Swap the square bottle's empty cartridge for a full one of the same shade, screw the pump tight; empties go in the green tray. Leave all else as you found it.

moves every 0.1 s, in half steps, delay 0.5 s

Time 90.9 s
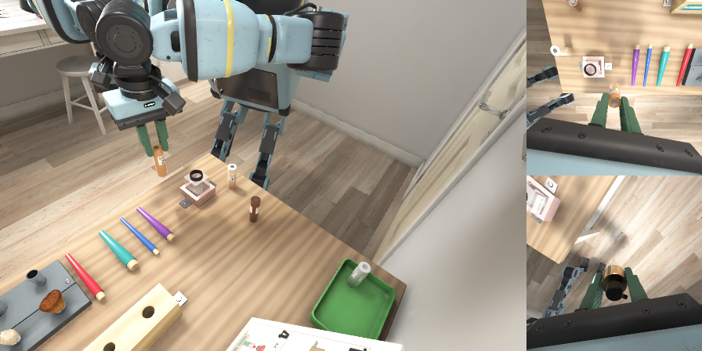C545 R425600391500600501403500477037e367549441 L453590352500600500422500437020e526541377

L500506500e502502499
hold
L500502500
hold
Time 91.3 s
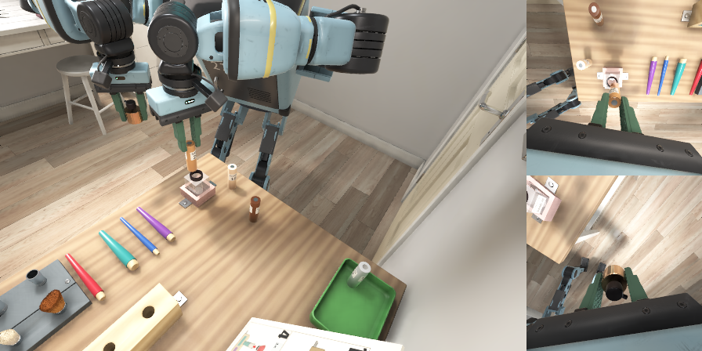C545 R425600391500600501403500477037e367549441 L467592357500600500422500437020e542539375

hold
hold
L500506500
L500514500
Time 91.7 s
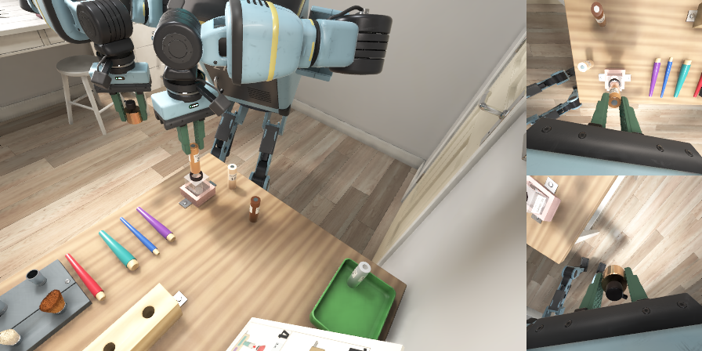C545 R425600391500600501403500477037e367548441 L468593358500600500422500437020e543540375

L500520500
L500524500
L500540500
L500552500
L500554500
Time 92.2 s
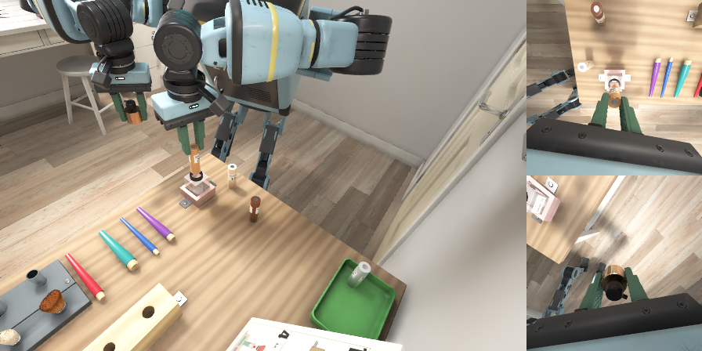C545 R425600391500600501403500477037e367548441 L468594358500600500422500437020e543540375

L500548500
L500534500
L500520500
hold
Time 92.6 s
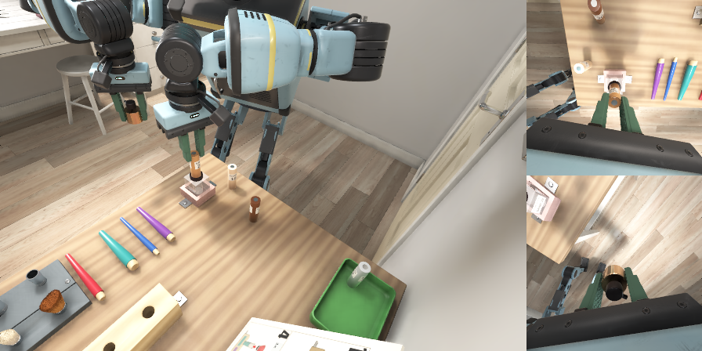C545 R425600391500600501403500477037e367548441 L467600358500600500422500437020e543543374

hold
L500502500500500500522
hold
hold
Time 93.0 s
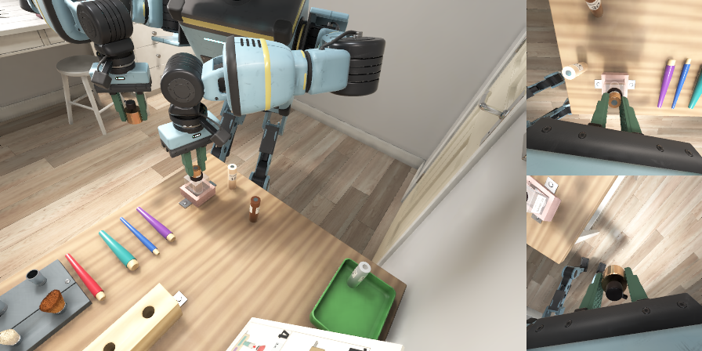C545 R425600391500600501403500477037e367548441 L468610358500600500422500437020e543548372

hold
L500496500
L500480500
R503500497 L502462499e506478506
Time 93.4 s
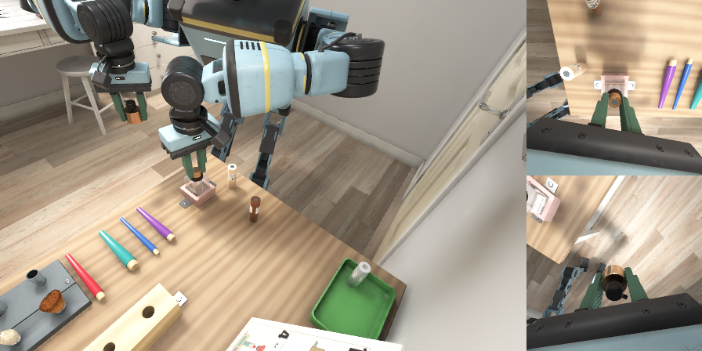C545 R425600391500600501403500477037e367548441 L467611358500600500422500437027e543548372

R518500485498496501500 L512446498e512466509
R537500472498492501500 L525440493
R557500456500488500500 L550448484
R570500445500488500500 L575464479
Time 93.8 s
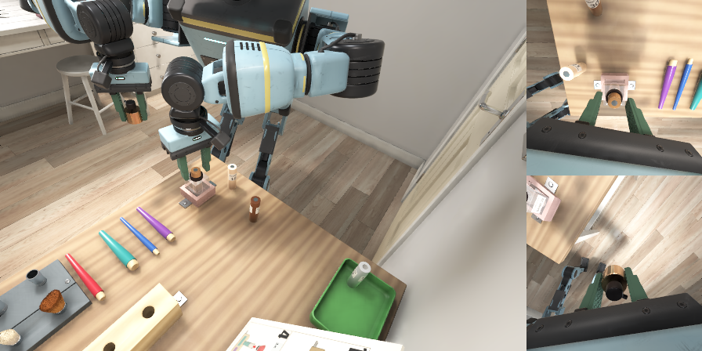C545 R425600391500600501403500477037e367548441 L467611358500600500422500437042e543548372

R578498440500488500500 L589474475
R578500440499488498500 L591482474
R578500440497488499500e582498451 L591488476500500500500
R577500441498490501500e588496456 L591488476e577500519
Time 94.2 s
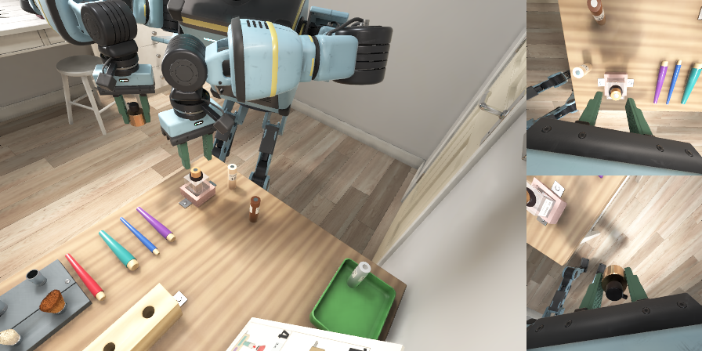C545 R428600388499600500403499474037e370548437 L470600357500600500422500437042e545542374

R578502440498490501500e593502458 L593488475e574500522
R575508443499488498500e593510464 L591486474e569506522
R560516453497488499500 L589488475e564506524
R541524466498490501500 L583488477
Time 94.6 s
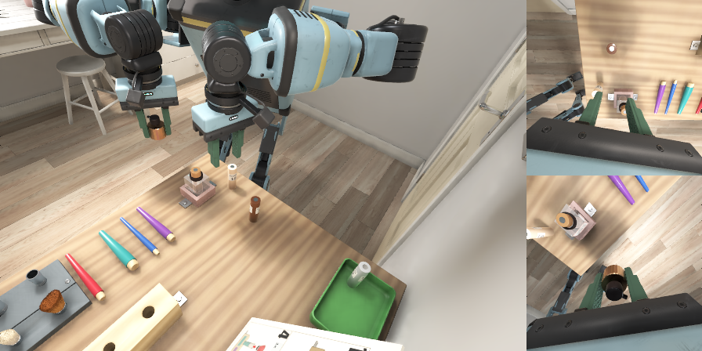C545 R444600375500600501406500466037e386549424 L488594352500600500422500437042e561542375

R521524482498492501500 L566490483
R506520494500494500500 L547494488
R497512499499496498500 L523496494
R498508501
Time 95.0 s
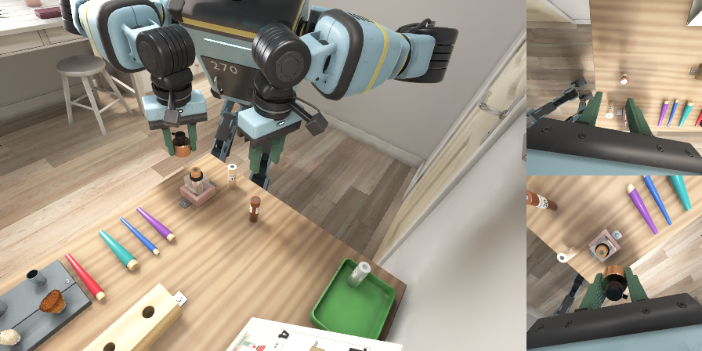C545 R461601363500600501409500458037e406550416 L508591347499600500422500437042e578542379

L500500500
R500502500
hold
hold
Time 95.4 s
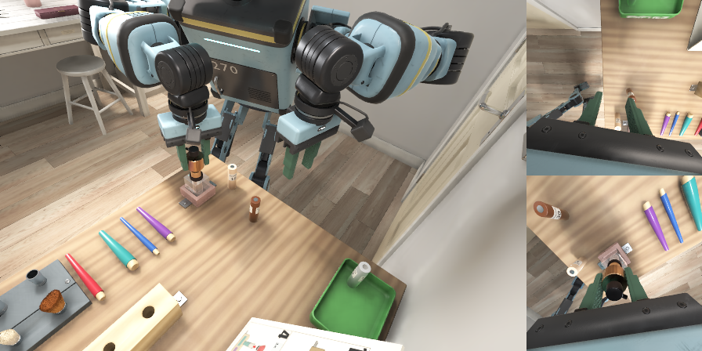C545 R467605358499600500412500452037e414553413 L522589343499600500422500437042e587544384

hold
R500512500
R502522499
R499520498
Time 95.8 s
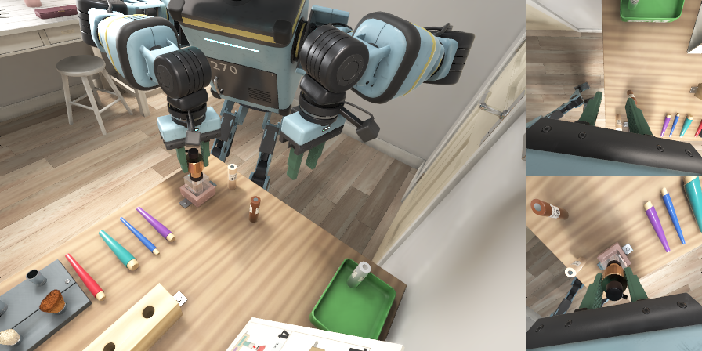C545 R467606358500600500413500451037e413553413 L523589342500600500422500437042e588544384

R500512500
R500510500
R500508500
R500506500
R500508500
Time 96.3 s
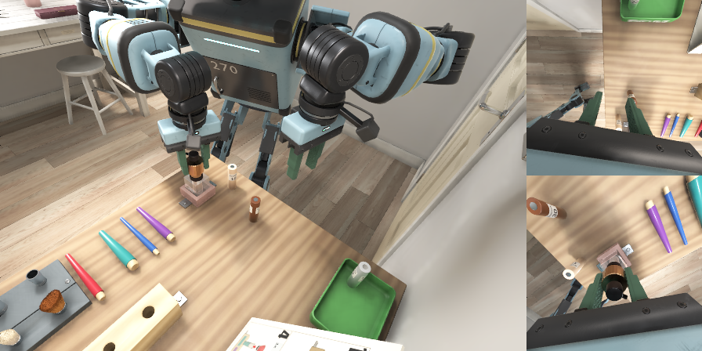C545 R467609358500600500413500451037e413555413 L523589343500600500422500437042e588544384

hold
hold
R502506499
R503498501
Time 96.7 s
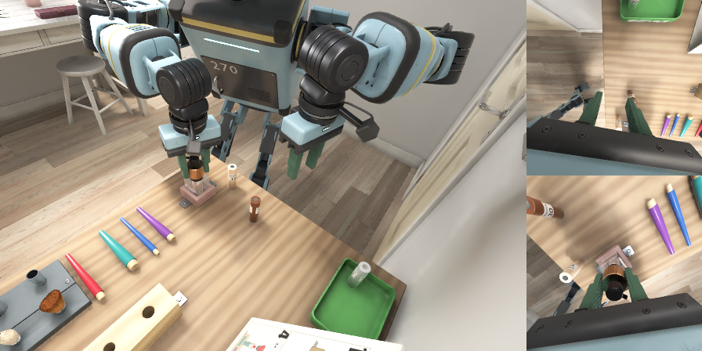C545 R467611358500600500413500451037e413556413 L523589343500600500422500437042e588544384

R501496502
R499496503
hold
R497496503 L500500500
R496496501
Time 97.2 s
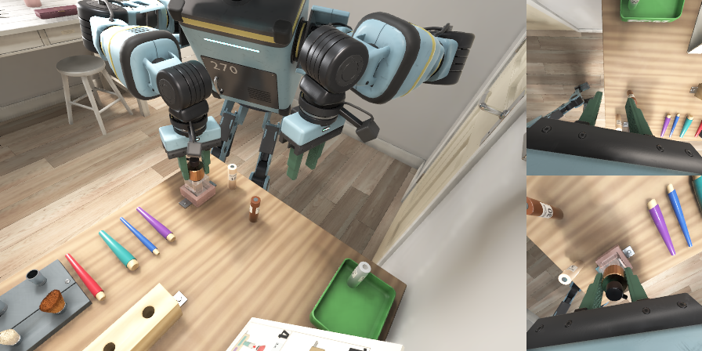C545 R467612358500600500413500451037e413556413 L523589342500600500422500437042e588544384

R497498499
R501500497
hold
R502502499
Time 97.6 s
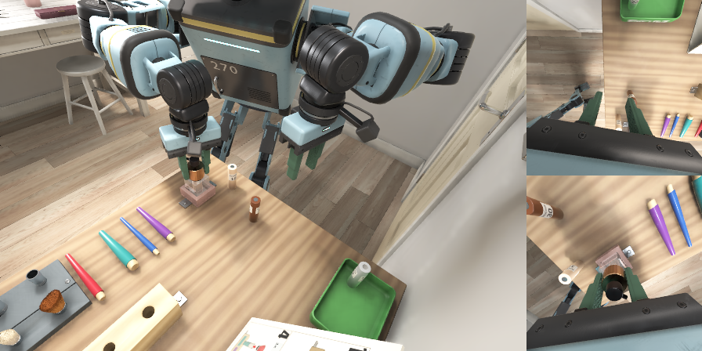C545 R467612358500600499413500451037e413556413 L523589342500600500422500437042e588544384

R501502502
R501504502
hold
hold
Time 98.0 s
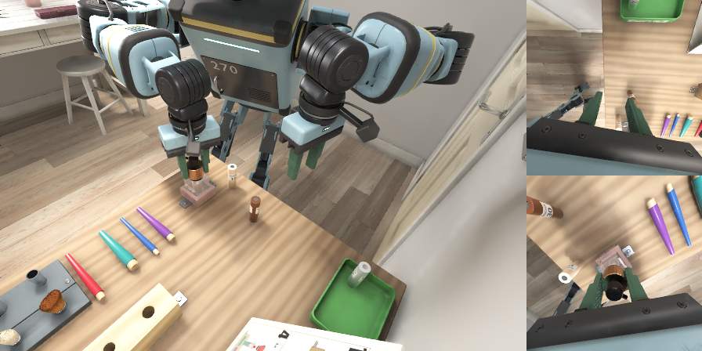C545 R467611358500600500413500451037e413556413 L523589342500600500422500437042e588544384

hold
R500502500501544502500
R500502500501588502500
R500502500500606500500
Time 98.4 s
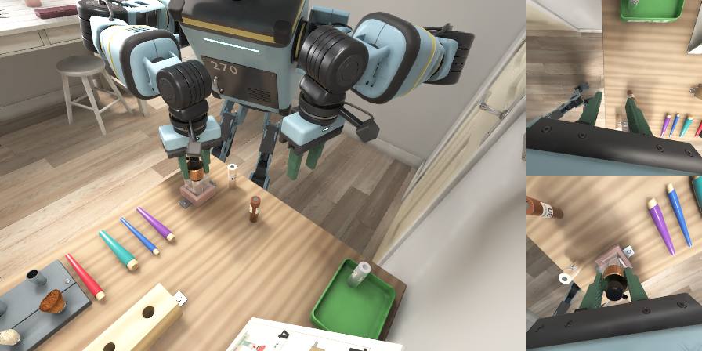C545 R467612358500600500413500451037e413556413 L523589342500600500422500437042e588544384

R501502502502608499500
R501502502502606499500
R501504502502606499500e501488502 Le500500500
R501504502502608499500
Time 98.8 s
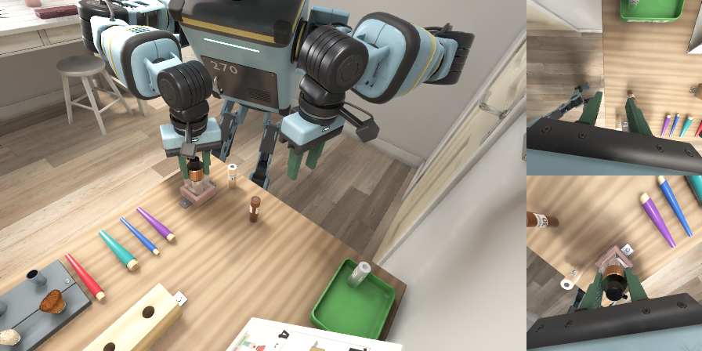C545 R467612358499600500404499472037e413556413 L523589342500600500422500437042e588544384

R501504502502608499500
R503504501502608499500
R503504501500606500500
R502504499500606500500
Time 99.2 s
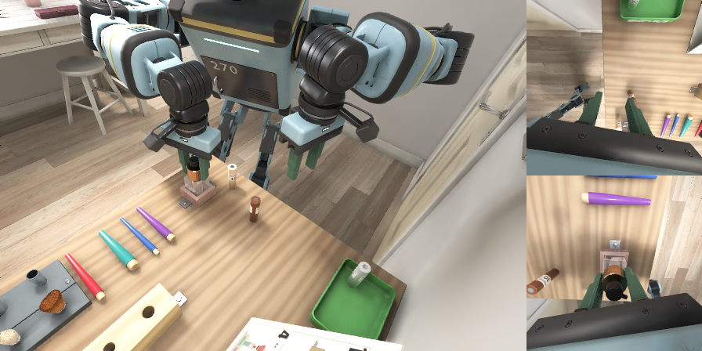C545 R467612358499600500413500549037e413555413 L523589342500600500422500437042e588544384

R502504499502606499500
R502504499500608500500e503486503
R502504499500608500500
R502504499500606500500
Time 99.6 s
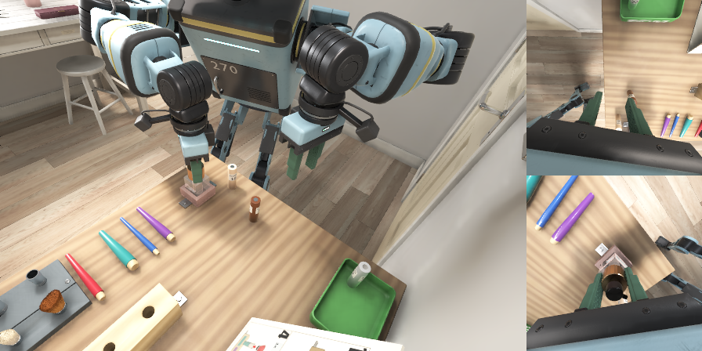C545 R467612358499600500475500597037e414553413 L523589342500600500422500437042e588544384

R502504499500606500500
R500504500500608500500
R500504500500608500500e507484502
R499504498500606500500
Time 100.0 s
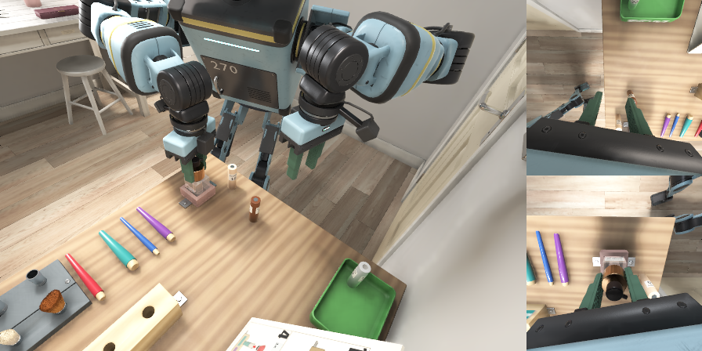C545 R467612358500600500552500585037e414550413 L523589343500600500422500437042e588544384

R499504498501606502500
R499504498501608502500
R499504498500608500500
R497504499500608500500
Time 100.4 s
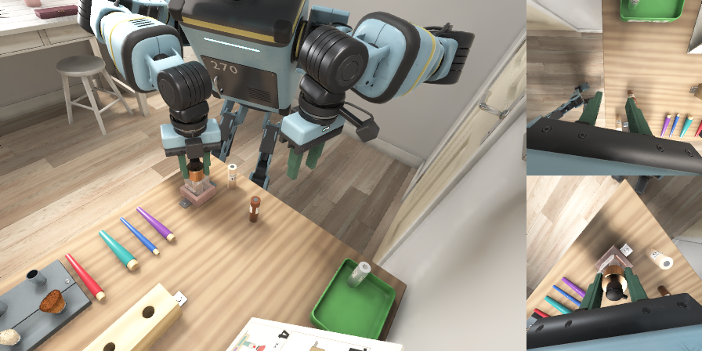C545 R467612358500600500598500522037e415548414 L523589343500600500422500437042e588544384

R498504501501606502500e512482504
R498504501501608502500
R498504501503608501500
R498504501503606501500
